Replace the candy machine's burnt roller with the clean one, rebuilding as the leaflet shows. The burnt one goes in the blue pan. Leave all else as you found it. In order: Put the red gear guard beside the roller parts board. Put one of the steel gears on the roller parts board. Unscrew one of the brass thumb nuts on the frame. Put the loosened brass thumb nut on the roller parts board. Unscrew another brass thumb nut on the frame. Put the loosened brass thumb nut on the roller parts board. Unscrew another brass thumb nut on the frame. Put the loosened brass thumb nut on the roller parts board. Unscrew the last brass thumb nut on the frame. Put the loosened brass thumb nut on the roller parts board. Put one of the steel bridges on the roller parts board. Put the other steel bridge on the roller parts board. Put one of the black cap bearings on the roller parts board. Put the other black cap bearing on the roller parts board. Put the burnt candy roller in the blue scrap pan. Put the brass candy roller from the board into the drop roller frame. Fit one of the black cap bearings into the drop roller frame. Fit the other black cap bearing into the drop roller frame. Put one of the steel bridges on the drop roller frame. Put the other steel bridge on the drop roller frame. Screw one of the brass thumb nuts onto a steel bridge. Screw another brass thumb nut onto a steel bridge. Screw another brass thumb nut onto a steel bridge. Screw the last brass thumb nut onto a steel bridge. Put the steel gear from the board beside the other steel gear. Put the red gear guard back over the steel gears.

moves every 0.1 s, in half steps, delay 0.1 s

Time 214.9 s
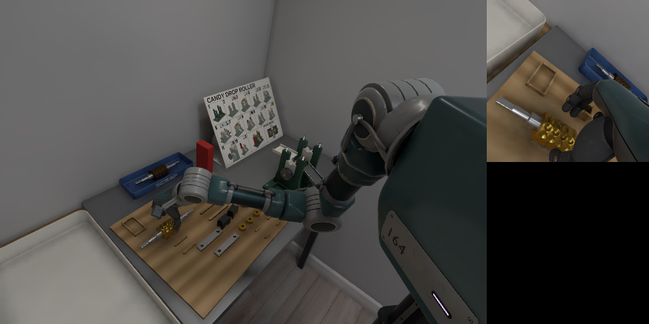C537 R461661383500600500422500562053t515513624i523581625m507581626r490540566l478539560e564620366

R501518498
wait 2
R501498498
hold
R501502498t500505501i501495500m500495500
R501506498
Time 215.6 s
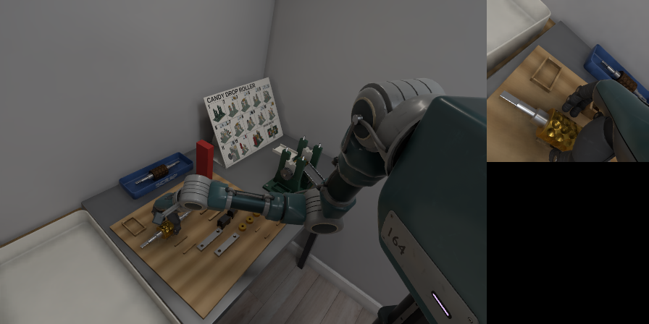C537 R461665383500600501421500561053t515513624i523580625m507581626r490540566l478539560e564621365

R503510499t500505500i500495500m500494500
R503510499t500505500i500495500m500494500
R504508498t500500499i500495500m500494500
Ri500499500m500499500
Rt501519496i499492498m499492497r500501499l501500499
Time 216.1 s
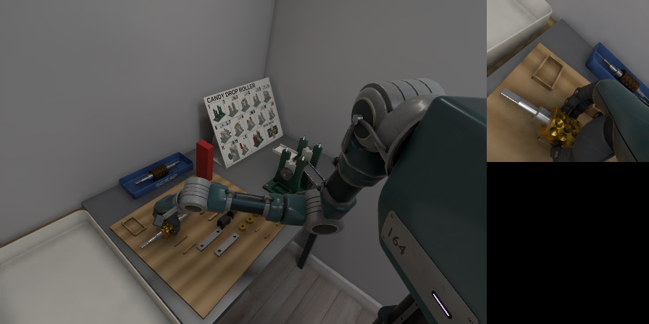C537 R461667383500600501421499561041t515517625i524573626m507573626r490540566l478539560e564621365

Rt503537489i498483496m499484494r500500497l501500497
Rt505548480i497476492m499477490
Rt506546481r500500497l501500497
Rt506546480i497475492m499475490r500500497
Rr500500497l500500498
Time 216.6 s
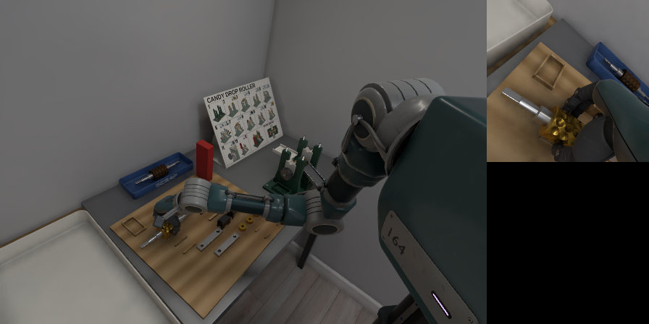C537 R461668383500600501421500561037t515521624i523573625m507573625r490540563l479539557e564621365

Rr500500497l500500498
hold
R501490498r500501497l500501498
R501474498
R505452503
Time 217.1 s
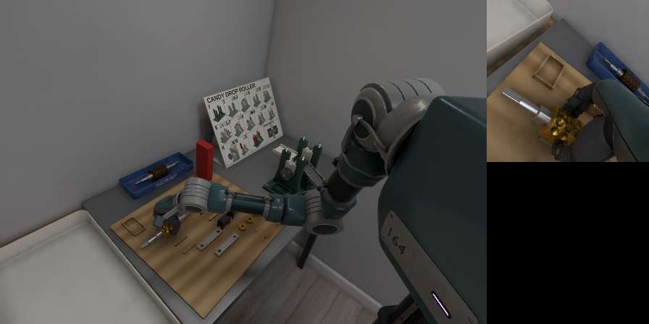C537 R461667383501600501421500561037t515521624i523573625m507573625r491540558l479540553e564621365

R514426508r499501499l500501499
R534412520e522488534
R563418540500502500500e547480542
R585430557i498475492r500501499l500501499e571474545
R598436565500502500500e585466541
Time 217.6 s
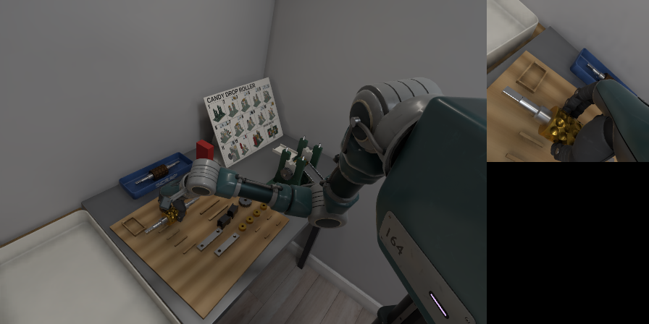C537 R470651389500600501422500562037t516520624i523572625m507572625r490541557l478541552e574617372

R603436566500502500500e590462540
R602434567500502500500e592456534
R602436567e589452527
R602436567500502500500e588448520
R603438566e587446514
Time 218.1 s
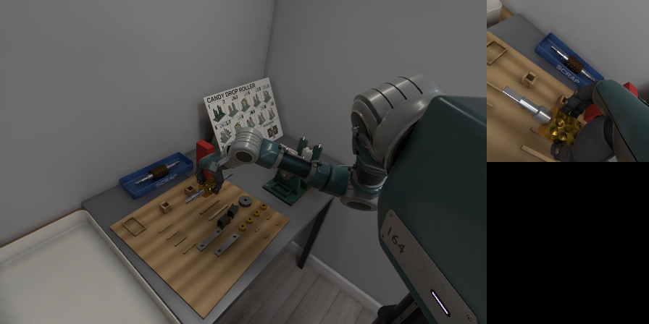C537 R492638404499600500422499563037t516520624i524572625m507572625r490542556l478542551e592609378

R603436566501502498500e582444507
R602436567501502498500e578442502
R602438567e571446494
R604446568500502500500e555470474
R606456572e537492461
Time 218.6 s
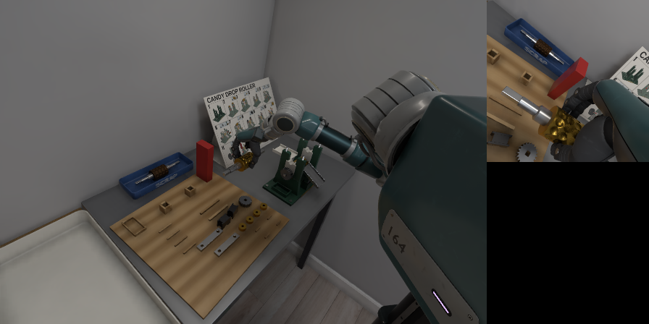C537 R518624421500600500423500564037t516520624i524572625m507572625r490542556l478542551e613595378

R609472574501504498500e526502460
R611486575t504547479r500501500
R611492575e529482482
R611492575500502500500e513496487
R607494571e501502494
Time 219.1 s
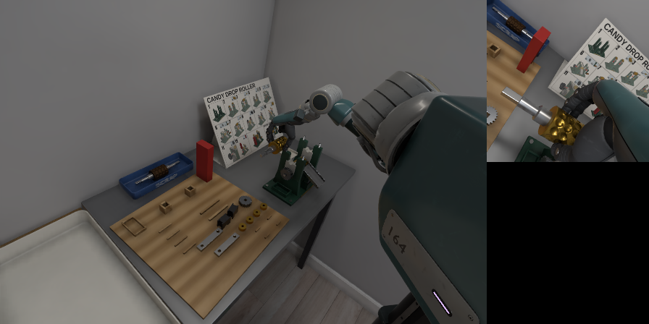C537 R546618440500600500424500565037t515520624i524572625m507572625r490543556l478542551e621592369

R600494566e491510504
R584502554503502499500e490506508
R558516539
R533538519
R510560506
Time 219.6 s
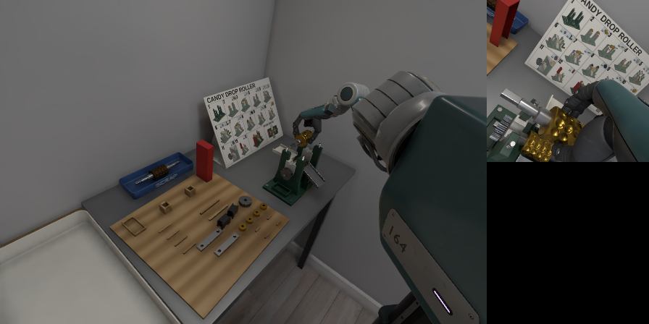C537 R570620455499600501425499566037t514520624i524572625m507572626r490543556l478542551e620594367

R499568497
R495558497
R498534496
R499512497
hold
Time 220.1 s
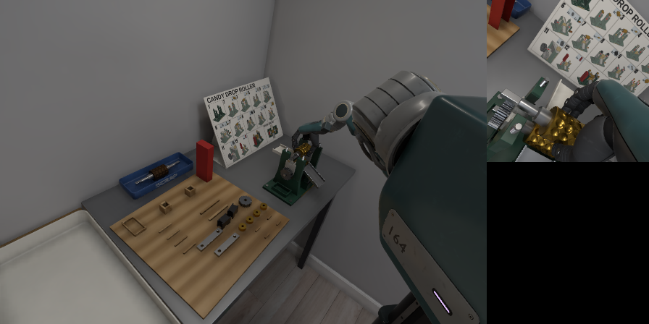C537 R571636456500600501425499566037t514520624i524572625m507572626r490543556l478542551e617598364

hold
hold
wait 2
R495492497
hold
hold
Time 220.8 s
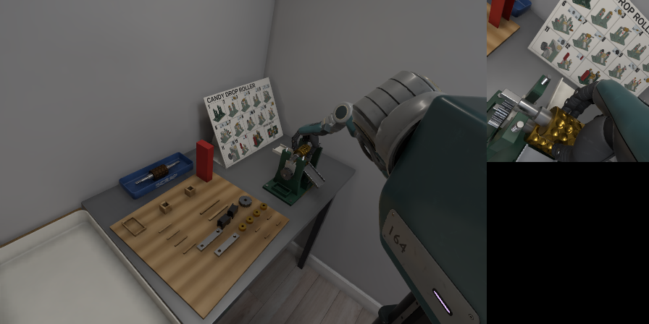C537 R571636456500600501425499567037t514520624i524572625m507572626r490543556l478542551e617599364

R498492496
hold
hold
R499502497500502500500
R498512496
R498516496499502497500
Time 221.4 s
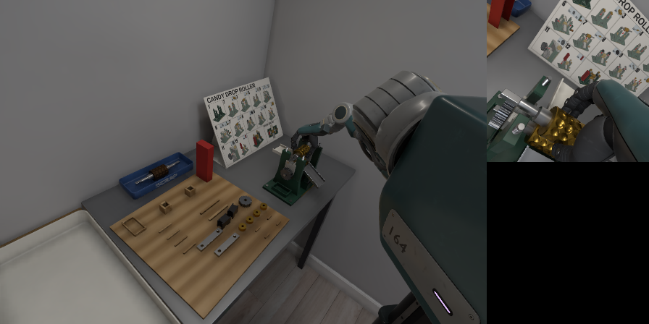C537 R571638456500600501426499567037t514520624i524572625m507572626r490543556l478542551e617599364

R498510496501502498500
Rt507547480m498475489
hold
hold
hold
